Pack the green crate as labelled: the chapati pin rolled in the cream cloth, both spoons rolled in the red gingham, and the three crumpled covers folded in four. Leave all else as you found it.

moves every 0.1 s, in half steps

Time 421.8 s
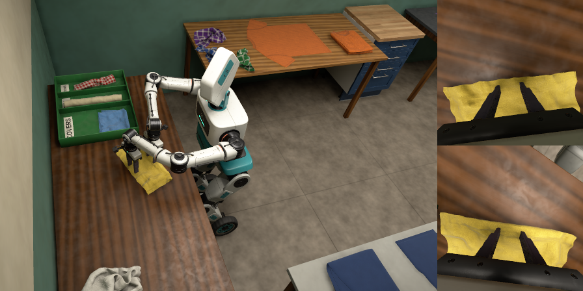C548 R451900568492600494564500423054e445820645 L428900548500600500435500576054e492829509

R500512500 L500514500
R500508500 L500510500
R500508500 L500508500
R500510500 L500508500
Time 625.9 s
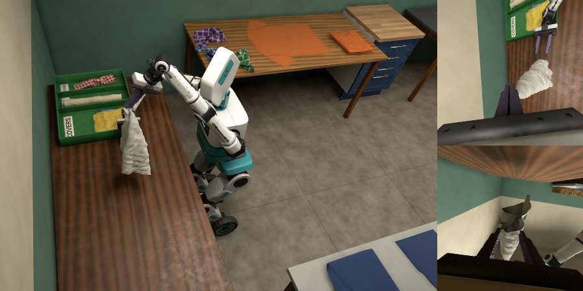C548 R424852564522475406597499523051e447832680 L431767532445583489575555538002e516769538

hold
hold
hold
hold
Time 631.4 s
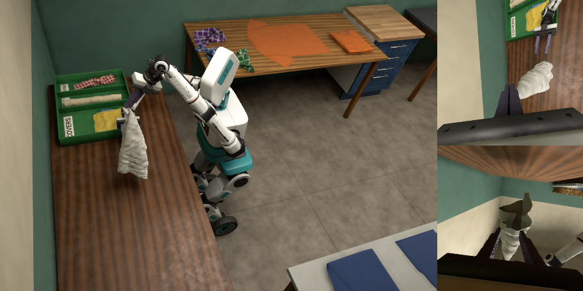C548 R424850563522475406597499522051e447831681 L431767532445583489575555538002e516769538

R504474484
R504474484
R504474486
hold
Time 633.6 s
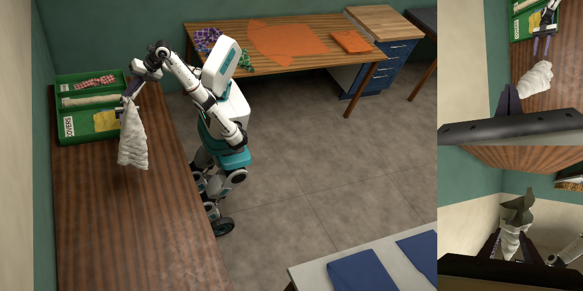C548 R424826560522476405597500523051e447811680 L431750532445583489575555538002e515754541

L498486501e511472476
hold
hold
hold
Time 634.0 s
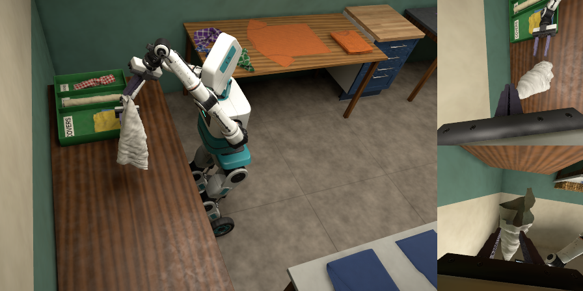C548 R424826560522476405597500523051e447809679 L431749532445583489575555538002e516751537

hold
hold
hold
hold
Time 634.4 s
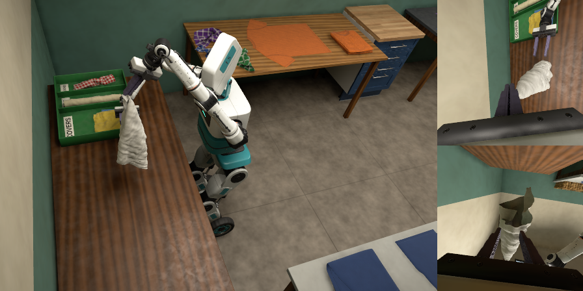C548 R424826560522476405597500523051e447808679 L431749532445583489575555538002e516751538

hold
hold
hold
hold
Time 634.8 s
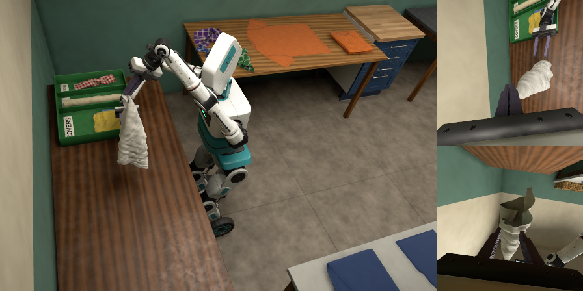C548 R424826560522476405597500523051e447808679 L431749532445583489575555538002e516751538

hold
hold
hold
hold
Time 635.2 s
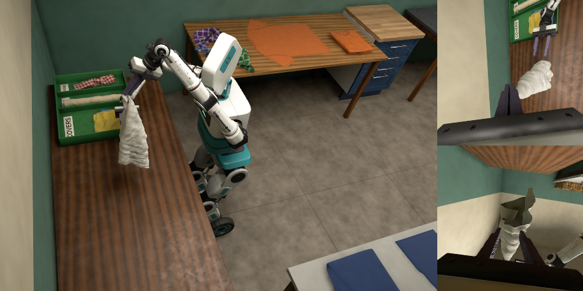C548 R424826560522476405597500523051e447808679 L431749532445583489575555538002e516751538

hold
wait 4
R501506498493502512500
R502514493489504524500
R504516493488506529500
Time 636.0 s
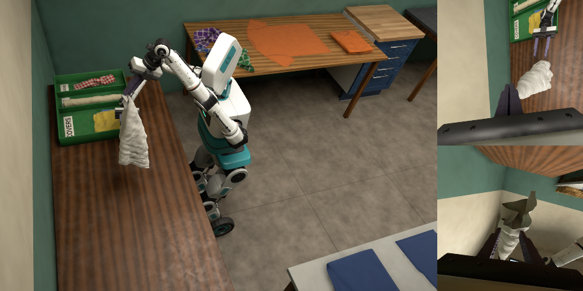C548 R425828559523473406597513520051e446811678 L431749532445583489575555538002e516751538

R504514493488506529500
R504516493487506527500
R502516493487506527500
R504516493485506527500
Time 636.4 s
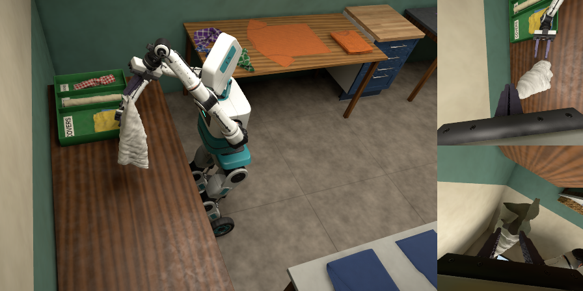C548 R425831557525469408593535513051e445817676 L431749532445583489575555538002e516751538

R504516493485506527500
R504516493487506527500e496518480
R503516491487506527500 Le500500500
R504510486485510527500
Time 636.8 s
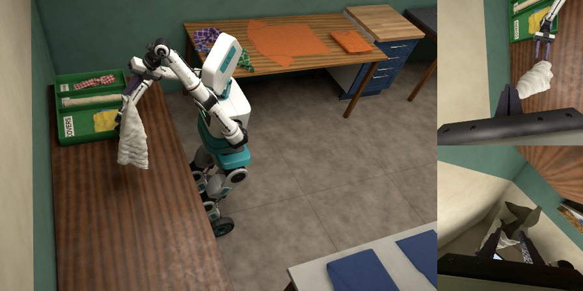C548 R426835555527465410583555504051e445822671 L431749532445583489575555538002e516751538

R506506479485514527503
R508502477483514526500
R508502477483514526500
R508502477483516526500
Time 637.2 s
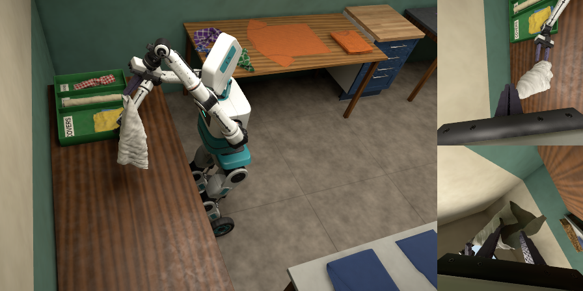C548 R428835550526459412569571487054e445829667 L431749532445583489575555538002e516751538

R508502477483516526500
R509502476482516529500
R508502479482516529500
R510504478483514526500
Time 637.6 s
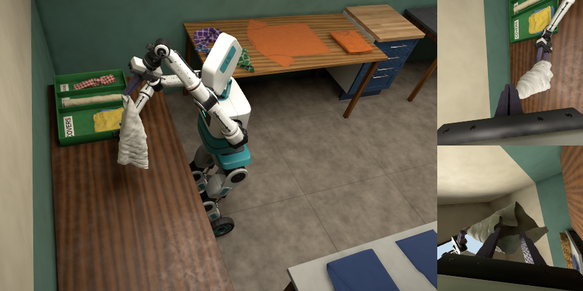C548 R430836545525453416550581469054e446835662 L431749532445583489575555538002e516751538

R510502478483514526500e505520467
R508502477483514526500
R508504477483516526500 L500500500
R510504478483516526500
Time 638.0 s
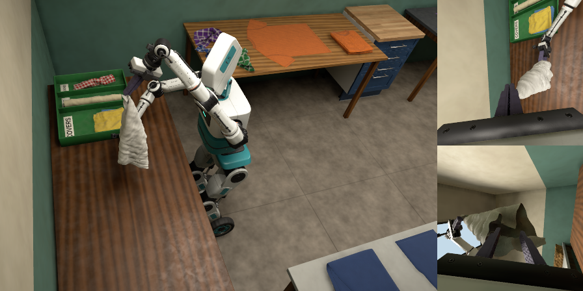C548 R432837540526447419528584453054e448841655 L431749532445583489575555538002e516751537

R511502480485514526500
R507500488490508516500
R501500496
hold
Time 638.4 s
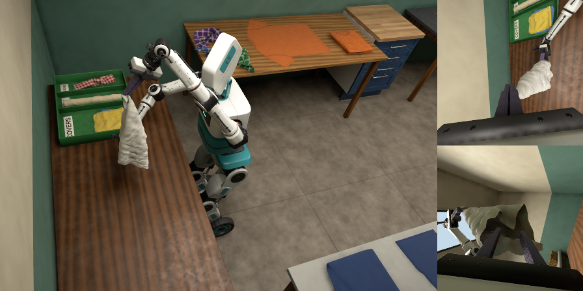C548 R433837538527444421518583447054e449843650 L431749532445583489575555538002e516751537

hold
R505492490493500498503
R511484480486502494506
R515482474483502493500
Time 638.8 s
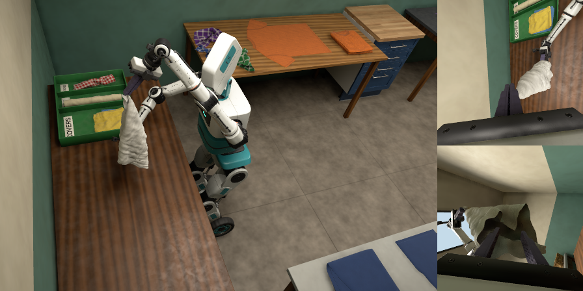C548 R435835535525438425520579441060e450846646 L431749532445583489575555538002e516751537

R514480477484502495500
R512480478484502496500
R508478477486504496500
R508478477488504495500
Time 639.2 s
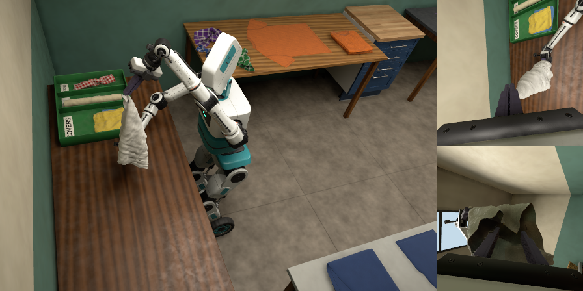C548 R437830530521429433521571432060e454849638 L431749532445583489575555538002e516751537

R506480479488502495503
R502488487
R501496496498500499500
hold
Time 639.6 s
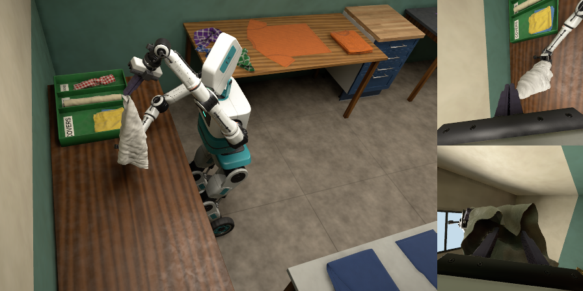C548 R437828527520426436522567429063e456850633 L431749532445583489575555538002e516751537

hold
hold
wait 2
R502498493
R502494485
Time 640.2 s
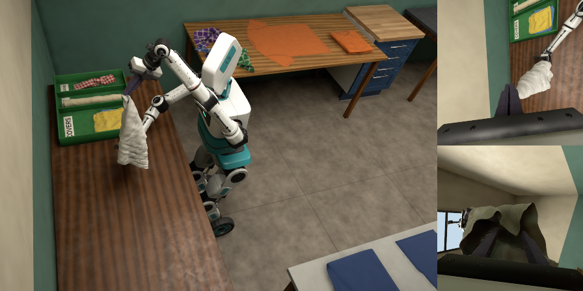C548 R438827526520426436522567429063e456850632 L431749532445583489575555538002e516751537

R503490482
R504488486
R505486488
R503486489e496488493
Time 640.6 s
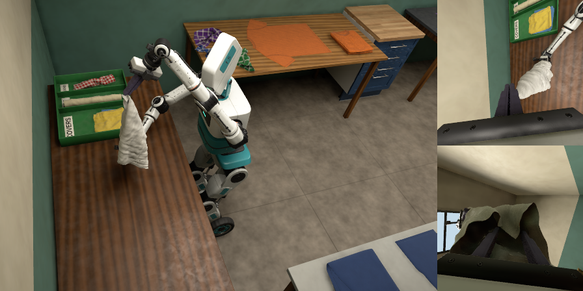C548 R438824523520426436522567429063e457849630 L431749532445583489575555538002e516751537

R502486487
R503486489
R502492493
R501498498500500500497
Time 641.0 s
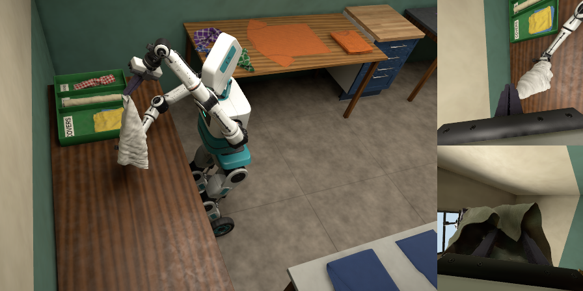C548 R439822521520426436522567429063e456847628 L431749532445583489575555538002e516751537

R500500500500500500496
R500500500500500500509
hold
hold
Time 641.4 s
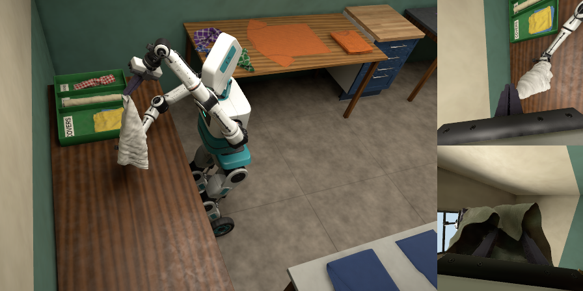C548 R439822521520426436522567429062e456847628 L431749532445583489575555538002e516751537

hold
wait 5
R501500502500500500490
R501498502500500500490
R499498502500500500490
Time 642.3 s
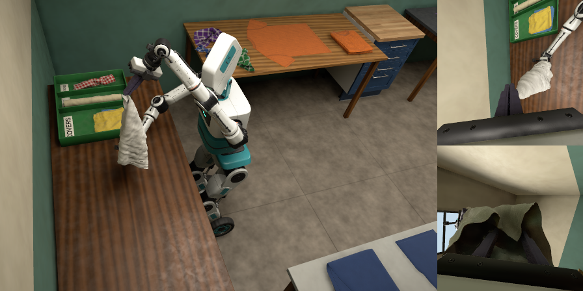C548 R439822521520426436522567429058e456847629 L431749532445583489575555538002e516751537

R499498502500500500490
R499498502500500500490
R499498502500502500490
R501498502500500500490
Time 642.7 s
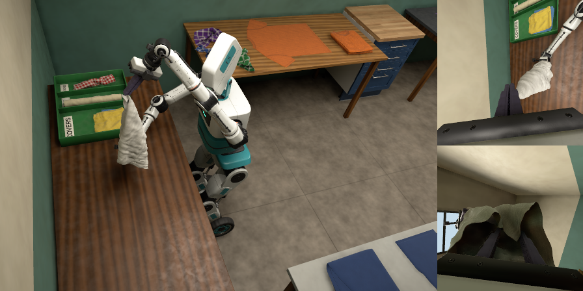C548 R439822522520426436521567429052e456847630 L431749532445583489575555538002e516751537

hold
R500500500500500500490
R500500500500500500490
R500500500500500500490
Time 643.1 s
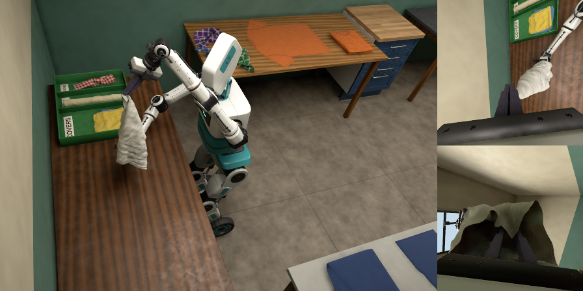C548 R439822522520426436522567429032e456847630 L431749532445583489575555538002e516751537

hold
hold
R500500500500500500490
hold
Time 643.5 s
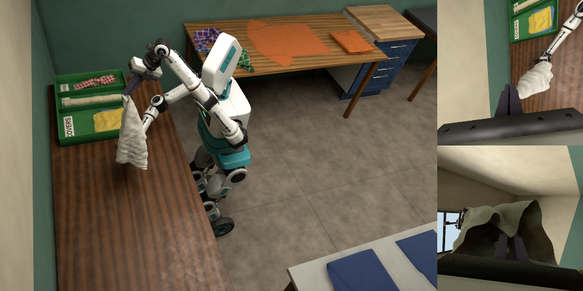C548 R439822522520426436521567429012e456847630 L431749532445583489575555538002e516751537

R500500500500500500495
hold
R500500500500500500495
hold
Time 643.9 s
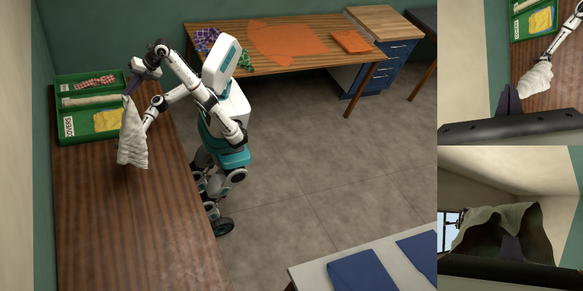C548 R439822522520426436521567429000e456847630 L431749532445583489575555538002e516751537

hold
hold
hold
hold
